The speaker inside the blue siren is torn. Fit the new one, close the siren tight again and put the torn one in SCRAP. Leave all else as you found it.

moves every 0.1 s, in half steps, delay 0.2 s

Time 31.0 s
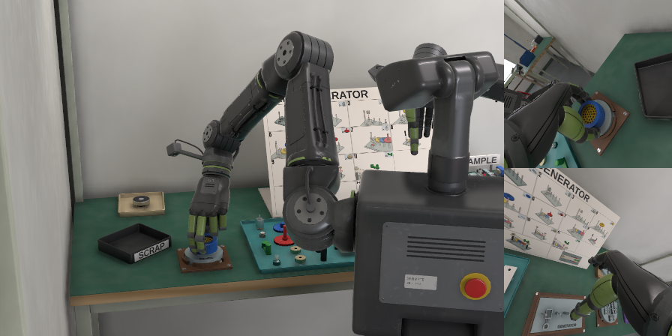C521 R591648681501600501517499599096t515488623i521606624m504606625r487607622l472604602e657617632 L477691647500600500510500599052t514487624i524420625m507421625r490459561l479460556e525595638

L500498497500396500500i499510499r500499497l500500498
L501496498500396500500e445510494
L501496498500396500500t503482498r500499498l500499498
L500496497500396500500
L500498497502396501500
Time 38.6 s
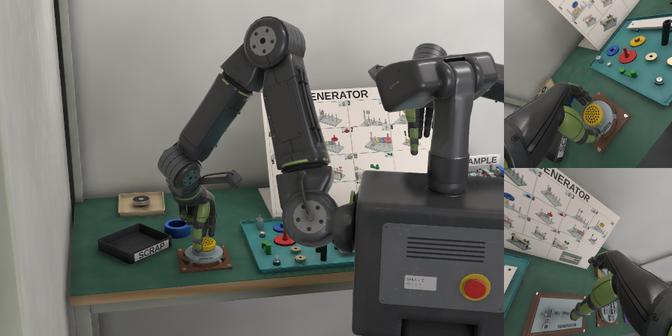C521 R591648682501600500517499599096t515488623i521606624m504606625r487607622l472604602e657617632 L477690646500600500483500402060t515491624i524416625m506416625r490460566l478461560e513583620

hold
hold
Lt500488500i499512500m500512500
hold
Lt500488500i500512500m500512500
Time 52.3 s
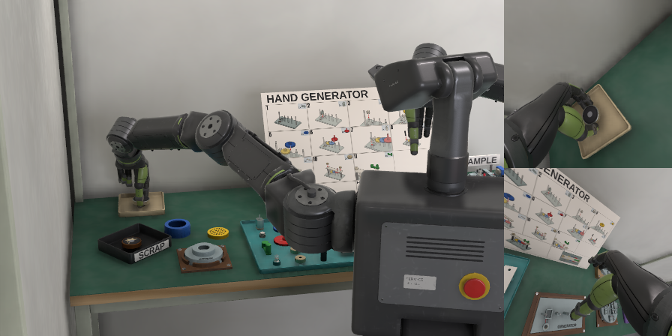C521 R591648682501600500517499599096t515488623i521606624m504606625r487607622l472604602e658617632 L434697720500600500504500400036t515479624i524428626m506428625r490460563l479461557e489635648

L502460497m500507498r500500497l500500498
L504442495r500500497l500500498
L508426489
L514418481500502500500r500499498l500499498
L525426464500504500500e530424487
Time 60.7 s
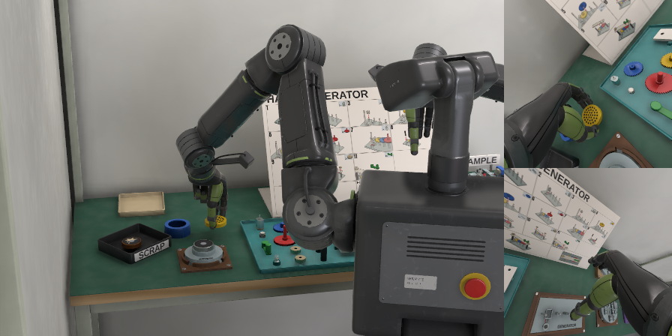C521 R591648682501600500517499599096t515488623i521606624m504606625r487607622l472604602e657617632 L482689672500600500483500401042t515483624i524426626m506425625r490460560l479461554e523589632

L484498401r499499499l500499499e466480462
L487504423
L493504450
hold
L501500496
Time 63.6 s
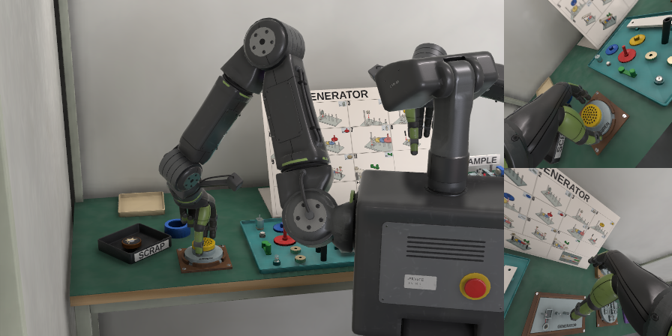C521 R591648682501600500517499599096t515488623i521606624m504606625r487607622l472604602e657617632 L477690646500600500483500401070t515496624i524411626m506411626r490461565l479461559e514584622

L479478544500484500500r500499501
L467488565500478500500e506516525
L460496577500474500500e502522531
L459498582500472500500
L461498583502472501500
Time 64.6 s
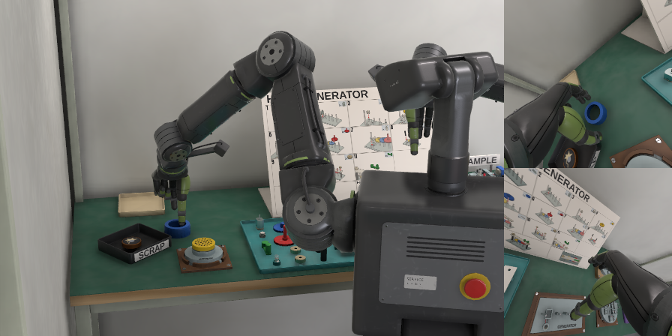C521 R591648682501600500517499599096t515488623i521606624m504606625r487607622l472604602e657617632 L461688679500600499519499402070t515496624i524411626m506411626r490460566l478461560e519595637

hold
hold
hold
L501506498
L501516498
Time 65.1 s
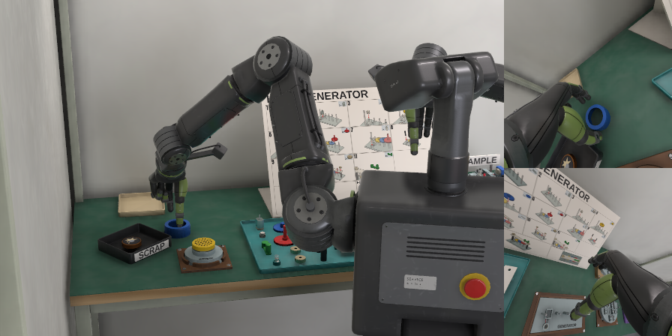C521 R591648681501600501517499599096t515488623i521606624m504606625r487607622l472604602e657617632 L460690681500600500521500402070t515496624i524411626m506411626r490460566l478461560e518596638

L501524498
L501526498
L501524498e484510505
L501518498
L500508497
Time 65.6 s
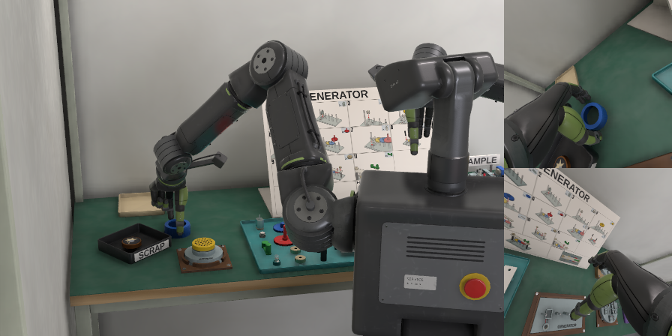C521 R591648682501600500517499599096t515488623i521606624m504606625r487607622l472604602e657617632 L460696681500600500521500402070t515496624i524411626m506411626r490460566l478461560e515599640

hold
L502498497
hold
Lt500494500i500505500m500506500
Lt500488500i500511500m500512500
Lt500488500i500511500m500512500
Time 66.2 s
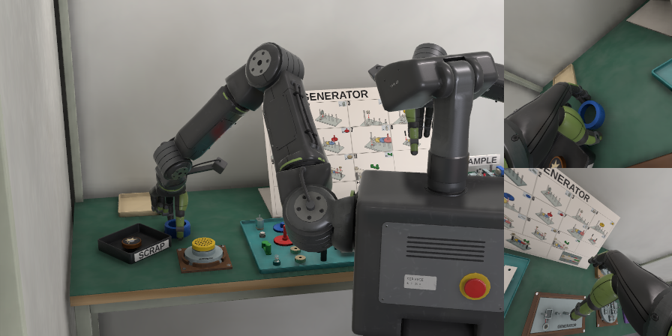C521 R591648682501600500517499599096t515488623i521606624m504606625r487607622l472604602e657617632 L460698681500600500521500402069t515495624i524412626m506412626r490460566l478461560e514599640

Lt500490500i500510500m501505500
Lt500499500i500501500
Lt500492499i499503499m500504498r500500498l501500498
Lt501485498i499506499m500507498r500500497
Lt501482498i499507499m499508498l501500497
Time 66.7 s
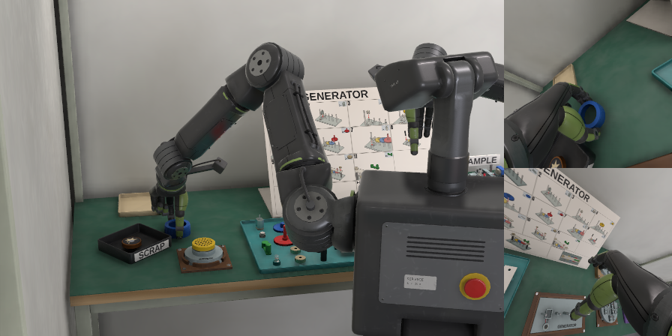C521 R591648682501600500517499599096t515488623i521606624m504606625r487607622l472604602e657617632 L460698681500600500521500402054t515489625i524420626m507420626r490460566l479461560e514599640

Lt501481497i499509499m500510498r500500497l501500497
Li499510499r500500497e480488483
Lr500500497l500500498e462476467
L501496498r500500497l500500498e454474458
Le452478457
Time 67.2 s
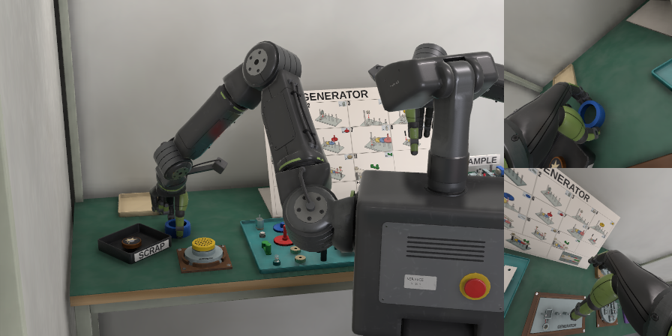C521 R591648682501600500517499599096t515488623i521606624m504606625r487607622l472604602e657617632 L460698681500600500521500402052t516487624i524420625m506421625r490460561l479461556e513598639

L503490500r500499497l500499498e468482466
L501480498e493486482
L505462494500494500500e520480487
L508440486500484500500r499499498l500499498
L519438464500458500500
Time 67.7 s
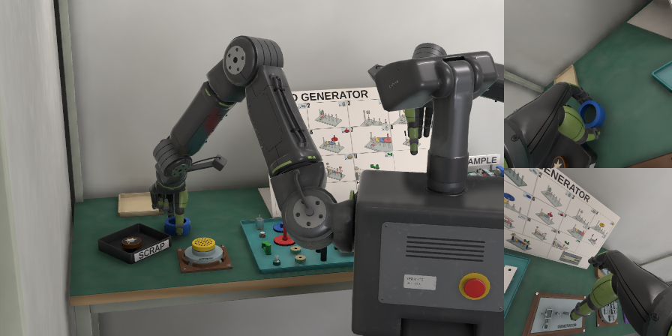C521 R591648682501600500517499599096t515488623i521606624m504606625r487607622l472604602e657617632 L460694680500600500523500403052t516487624i524420625m506421625r490459558l479460553e506591629

L532452437500426500500
L540472423500412500500i499509499r500498499l500499499
L539488424500414500500e585478473
L535498429497416500500e528470446
L536502425498410499500e499466434
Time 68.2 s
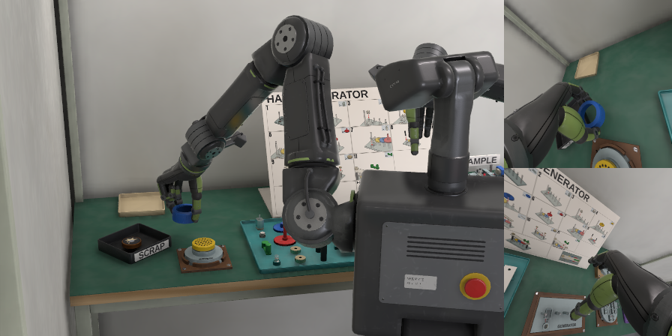C521 R591648681501600500517499599096t515488623i521606624m504606625r487607622l472604602e657617632 L466684667500600501570501429052t516487624i524420625m506421625r490457556l478458551e526583624

L543504415497406498500e503476450
L538502429499418502500e512490477
L532506447498438499500e512498497
L518506473498466499500e503502502
Le498500503
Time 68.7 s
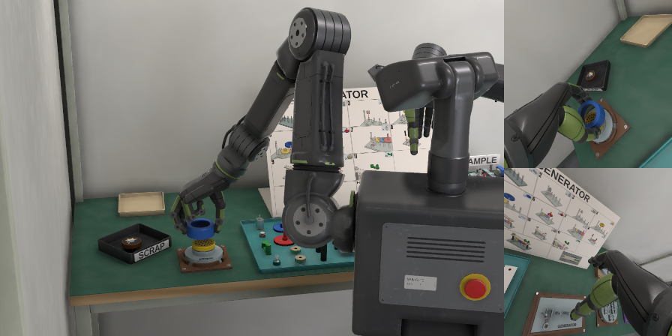C521 R591648681501600501517499599096t515488623i521606624m504606625r487607622l472604602e657617632 L476685647500600501600500503051t516487624i524420625m506421625r490457555l478458550e534577613

L501500498
hold
hold
L500502497
L497508498
L498514499
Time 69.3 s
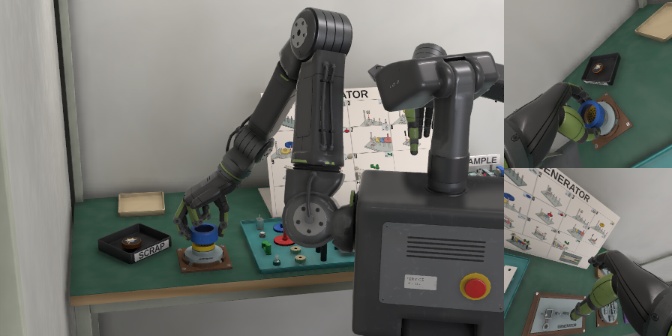C521 R591648682501600501517499599096t515488623i521606624m504606625r487607622l472604602e657617632 L477686646500600500600500508051t516487624i524420625m506421625r490457555l478458550e534578614

L501518498
L502518497
L502516497
L501508498
hold
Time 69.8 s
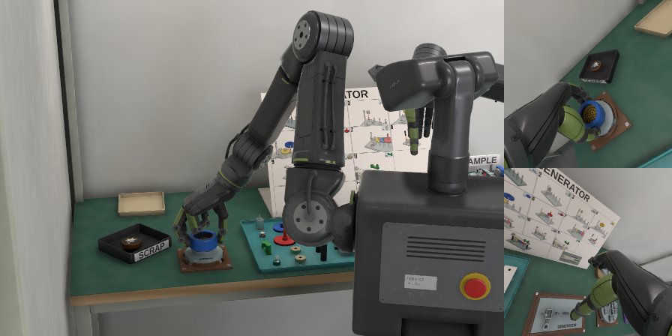C521 R591648682501600500517499599096t515488623i521606624m504606625r487607622l472604602e657617632 L476690646500600500600500508051t516487624i524420625m506421625r490457555l478458550e536581620

hold
L500498497500522500500e505498496
L498498499500544500500
L500500497500552500500
L502500497500552500500e610576570
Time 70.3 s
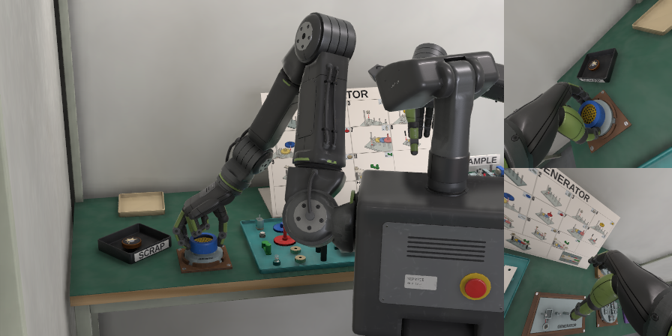C521 R591648682501600500517499599096t515488623i521606624m504606625r487607622l472604602e657617632 L476691646500600500600500502051t516487624i524420625m506421625r490457555l478458550e536581620

L505500496498554499500e573570559
L503498500500558500500e519540539
L501498498502570501500e461500516
L500498497503582500500e407464491
L500498497503592500500e385460484
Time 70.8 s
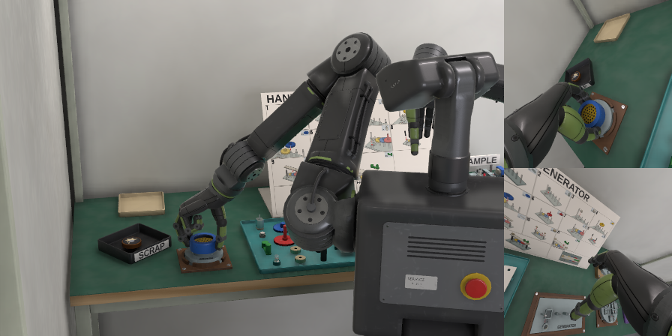C521 R591648682501600500517500599096t515488623i521606624m504606625r487607622l472604602e657617632 L477691646501600499589499454051t517487624i524420625m506421625r490457555l478458550e553594632

L501498498500602500500t499482498i500510499
L503498500500606500500e386484485
L501498498500608500500
L501498498503608500500
L502498497501606498500
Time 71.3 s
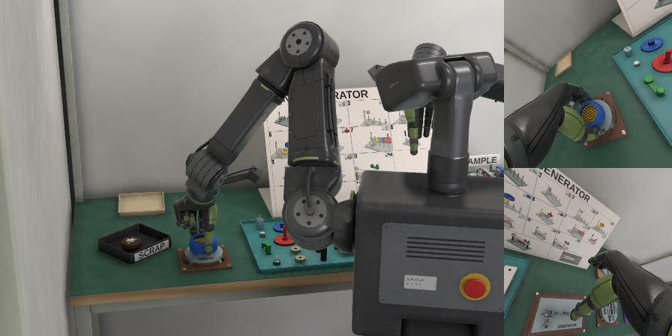C521 R591648682501600500517499599096t515488623i521606624m504606625r487607622l472604602e657617632 L477691647500600499523499403051t515487624i524420625m506421625r490457555l478458550e527587630

L502498497501606498500e436518499
L502498497500606500500
L502498497500606500500
L502500497500606500500e471524516
L502500497500606500500
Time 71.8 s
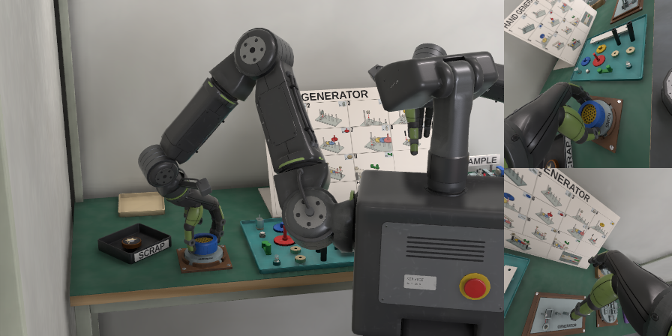C521 R591648682501600501517499599096t515488623i521606624m504606625r487607622l472604602e657617632 L477691647500600500424500436051t515487624i525421625m506421625r490457555l478458550e507592630

L502498497500608500500
L501500496500606500500
L501500496500606500500e514516521
L501500496500606500500
L501500496500608500500
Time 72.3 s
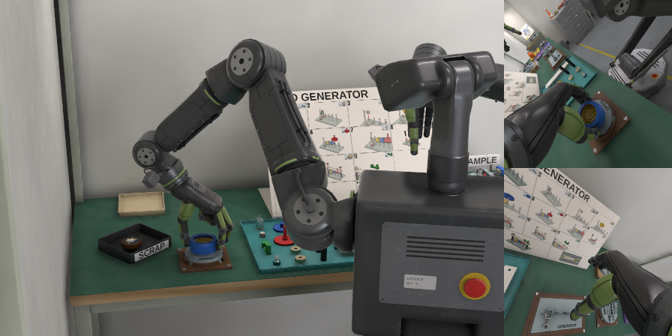C521 R591648682501600501517499599096t515488623i521606624m504606625r487607622l472604602e657617632 L477692646500600500402500519051t515487624i525421625m506421625r490457555l478458550e506596635

L502500497500608500500e543496512
L501500498500606500500t503482497i499508499m499509498e564498515
L500500497500606500500
L501500498499606502500
L501500498502594501500
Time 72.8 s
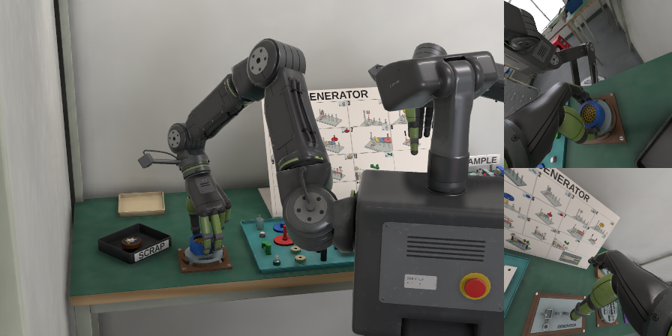C521 R591648681501600501517499599096t515488623i521606624m504606625r487607622l472604602e657617632 L476692646500600500471500596051t515487624i524421625m506421625r490457555l478458550e521596639

L501500498500574500500
L501500498500544500500t499482498i499509499
L501500498500518500500
hold
hold
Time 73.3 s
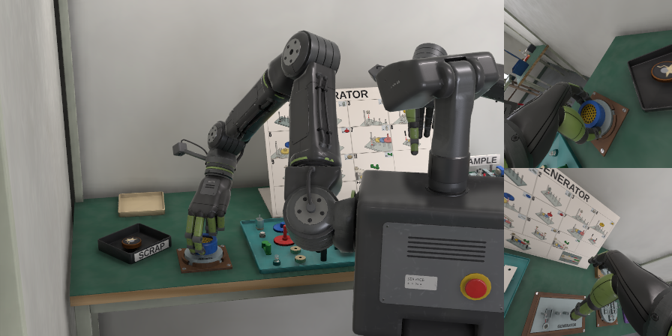C521 R591648681501600501517499599096t515488623i521606624m504606625r487607622l472604602e657617632 L476692646500600500536500593051t517487624i524420625m505421625r490457555l478458550e531593636

Lt500487498i500506499m500506499
L501500498502492501500t500496500i500502500m500502500
L501500498502474501500t500501500i500499500m500499500
L501500498500454500500t500503500i500497500m500497500
L501500496500426500500t501504500i500496500m500496500
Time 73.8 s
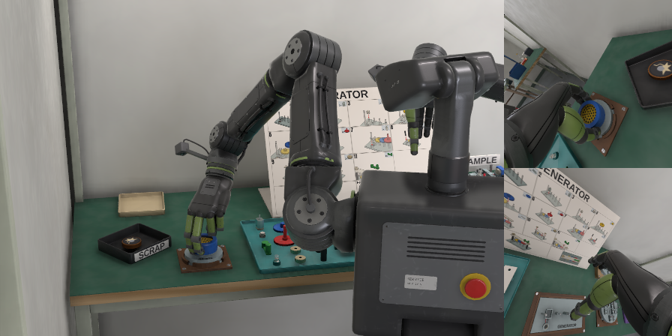C521 R591648682501600501517499599096t515488623i521606624m504606625r487607622l472604602e657617632 L476692646500600500536500593052t516488624i524420625m505421625r490457555l478458550e531593636

L500498497500402500500e440522517
L501496498500392500500t500502500m500497500r500501501l500501501
L501496498501390498500r500502504l500502504
L501496498501394498500t499500500m501499500l500501503
L501496498500394500500r500502507l501501505e447504488
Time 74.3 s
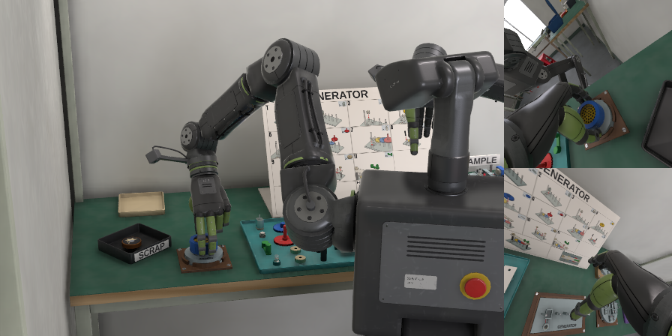C521 R591648682501600501517499599096t515488623i521606624m504606625r487607622l472604602e657617632 L476692646500600500458500591061t516492624i524416625m505416625r490457556l478459551e517599641

L502496497500394500500t499499500r500500504
L502496497500392500500r500500503
L500496497500392500500r500500502l500500502
L501496498500394500500r500500502e485482476
L501496498500394500500r500500502l500500502
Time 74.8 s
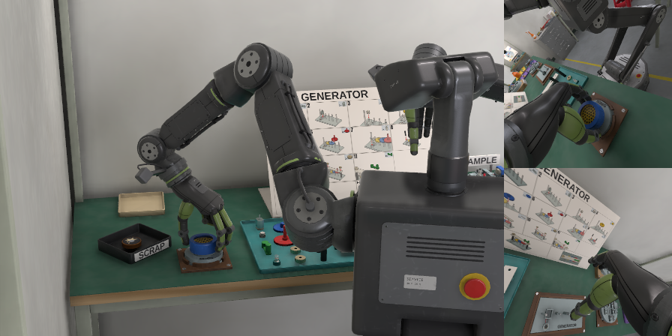C521 R591648681501600500517499599096t515488623i521606624m504606625r487607622l472604602e657617632 L476692646500600499403500524061t515492624i524416625m506415625r490459563l479460557e508599638

L501496498502394501500r500500502
L501496498502394501500
L501496498500394500500
L501496498500394500500l501501501e546478492
L501498498499392502500
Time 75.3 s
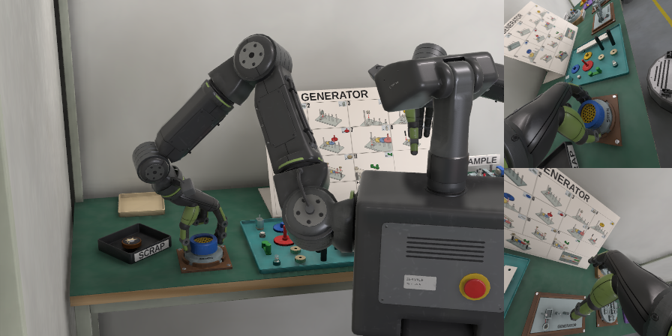C521 R591648681501600500517499599096t515488623i521606624m504606625r487607622l472604602e657617632 L476692646500600500427500432061t515491624i524416625m506415625r490459566l478460559e509593633

L501498498499394502500
L501498498499394502500e588498509
L503496500502394501500e598500503
L503496500502394501500e587484477
L501496498499394502500e569472457
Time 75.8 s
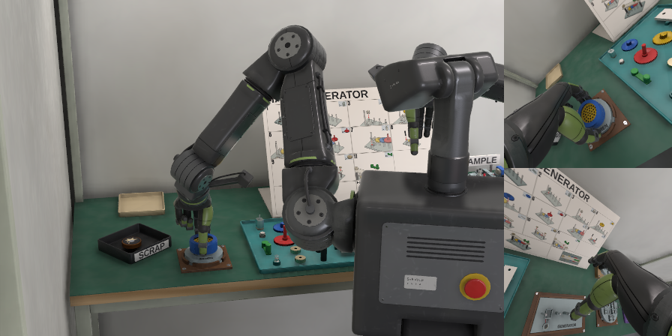C521 R591648682501600500517499599096t515488623i521606624m504606625r487607622l472604602e657617632 L476692646501600499517499402061t515491624i524416625m506415625r490459566l479461560e527590633

L501496498499394502500
L503498500499394502500
L503498502499398502500
L502496501500414500500e483484480
L501496498500438500500e468486486
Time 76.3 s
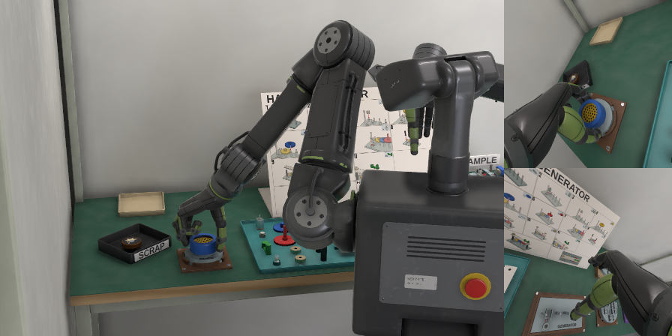C521 R591648681501600500517499599096t515488623i521606624m504606625r487607622l472604602e657617632 L477691646500600500595500469061t515491624i524416625m506415625r490459566l479461560e546586625

L500496497499466502500
hold
hold
hold
Lt500494500i500505500m500506500
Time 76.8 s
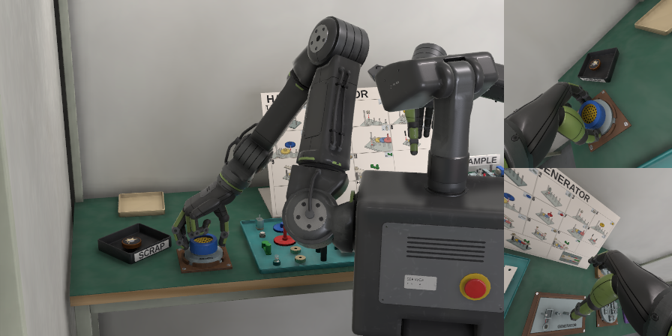C521 R591648682501600500517499599096t515488623i521606624m504606625r487607622l472604602e657617632 L477691646500600500600500508061t515491624i524416625m506415625r490459566l479461560e542584623

Lm500510500
Li500505500m500505500
Li499501500m500501500
Lt501490500i499504500m500503499r500500498l500499498
Lt501483498i499507499m500506498r500500497l500500497
L501498498500504500500t501481498i499508499m500508498
L500498497500522500500i499510499m500509498r500500497l501500497e501498496
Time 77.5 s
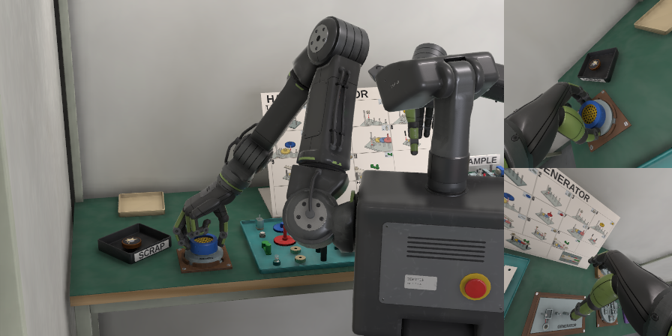C521 R591648682501600500517499599096t515488623i521606624m504606625r487607622l472604602e657617632 L476691646500600500600500508054t515488624i524419625m506420626r490459566l479461559e542584623

L500498497502546501500t501482497r500500497
L500498497501570498500l501499498
L502498497501588498500r500500497l500500498e522524531
L503498500501598498500e463500513
L500498500502604501500m500509498r500500497l500500498e400470480
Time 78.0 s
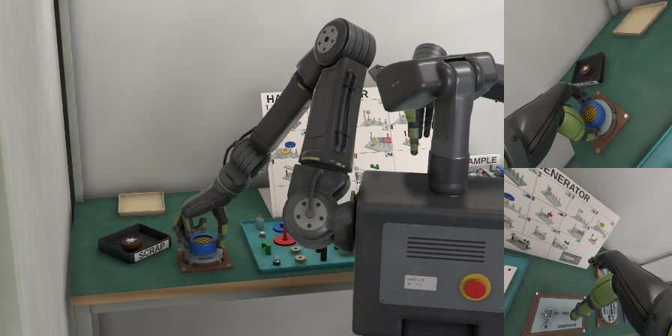C521 R591648681501600501517499599096t515488623i521606624m504606625r487607622l472604602e657617632 L477691646501600499595499469051t516486624i524420625m506420625r490460561l479460555e547587626

L498496499502608501500e371462459
L498496499503608500500
L500498500502608501500r499499498l500499499
L503498500502608501500e414510495
L503498500500608500500
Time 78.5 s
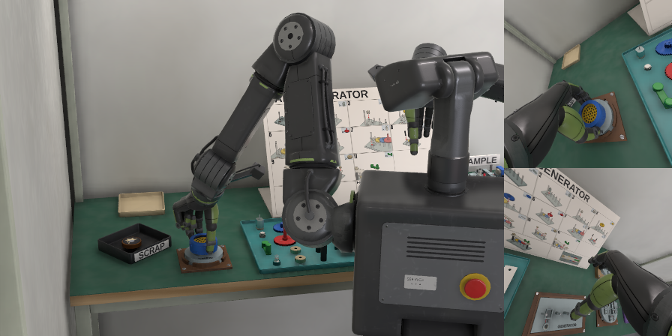C521 R591648681501600501517499599096t515488623i521606624m504606625r487607622l472604602e657617632 L476691646500600500528500404051t516486624i524420625m506420625r490460558l479460553e518581619

L503498500500608500500t499482497r500498499l500499499
L501498498500606500500
L502498497500606500500
L504498498500606500500
L504498498498608499500
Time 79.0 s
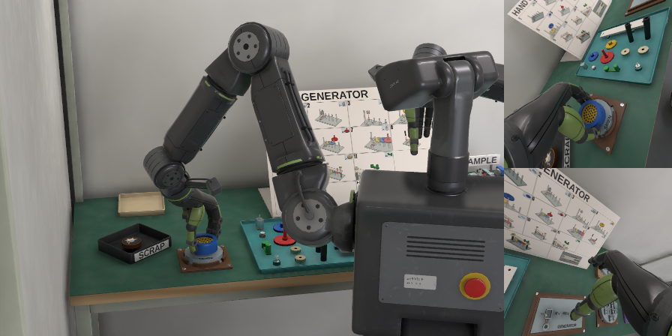C521 R591648682501600501517499599096t515488623i521606624m504606625r487607622l472604602e657617632 L476691647499600500442500418051t515486624i524420625m506420625r490458556l478459551e505586622

L501498498498606499500e482528524
L502498497500606500500
L502498497500606500500
L502498497500606500500
L502498497500606500500e523510522
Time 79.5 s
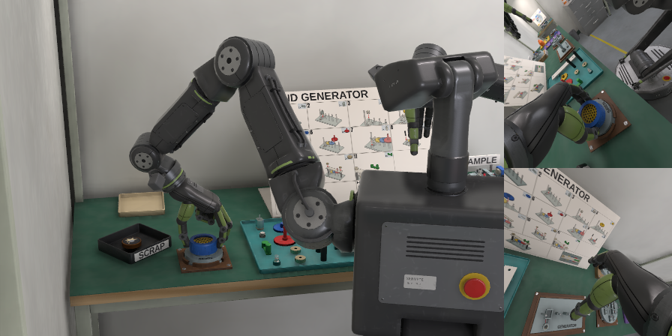C521 R591648682501600500517499599096t515488623i521606624m504606625r487607622l472604602e658617632 L476691647500600500401500513051t514486624i524420625m506420625r490457556l478459551e501594630

L501498498500608500500
L500500497502608501500e579510541
L501500496502606501500e613516549
L502500497499606502500t502482498
L502500497500604500500
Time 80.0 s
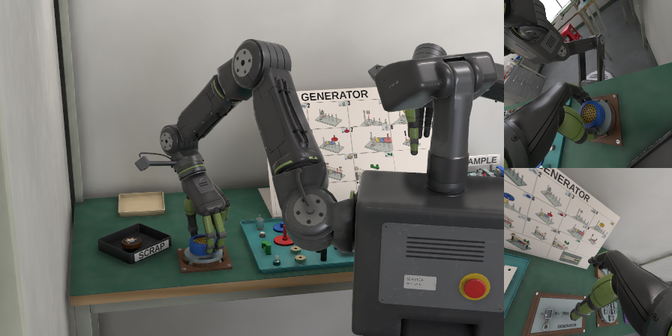C521 R591648681501600501517499599096t515488623i521606624m504606625r487607622l472604602e657617632 L476692647500600500448500586051t514486624i524420625m506420625r490457556l478459551e511596636

L501498498501590498500
L501498498500568500500
L501500498500540500500
hold
hold
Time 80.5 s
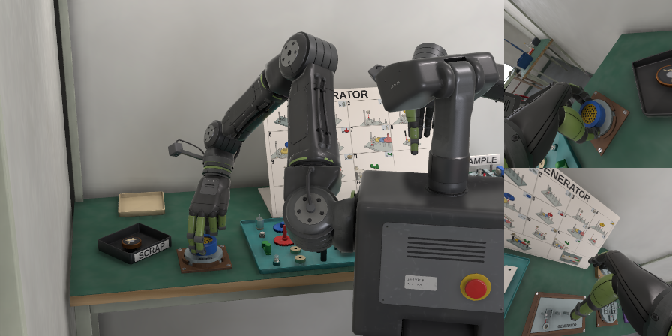C521 R591648681501600501517499599096t515488623i521606624m504606625r487607622l472604602e657617632 L476692646500600500534500594051t514487624i524420625m506421625r490457556l478459551e531593636

Lt501484498i500508499m500507499
L501498498500494500500t501493500i500503500m500503500
L501498498500476500500t500501500i500499500m500499500
L501500498500454500500t500503500i499497500m500497500
L501500498500426500500t500504500i499495500m500496500
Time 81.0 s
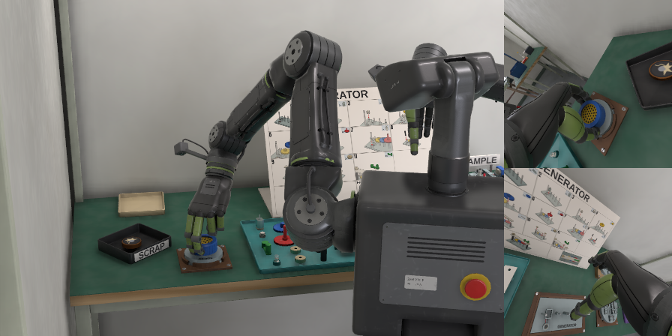C521 R591648682501600500517499599096t515488623i521606624m504606625r487607622l472604602e657617632 L477691646500600500534500594053t514487624i524420625m506420625r490457556l478459551e531593636

L500498497500404500500e443524520
L500496497500396500500i500498500r500501502l500501501
L501496498500394500500t501501500r500500504l500501503e436516505
L501496498500394500500r500501504
L501496498500394500500t501500500m500499500r500502507l501501505
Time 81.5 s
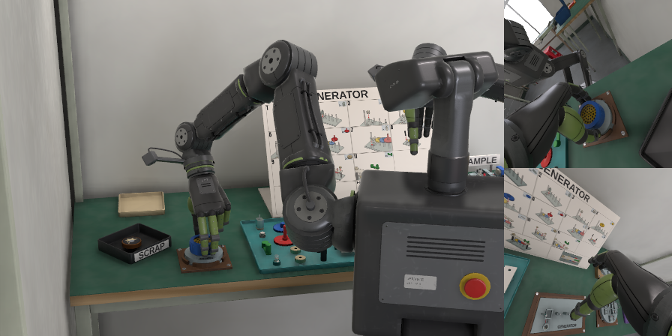C521 R591648682501600501517499599096t515488623i521606624m504606625r487607622l472604602e657617632 L476692647500600500458500591061t514491624i523415625m506416625r490458557l478459551e520598641

L501498498500392500500e455500484
L501498498500394500500r500501505l500500503
L501496496500394500500l500500502
L501496496500394500500l500500502
L501496498500392500500e497478478
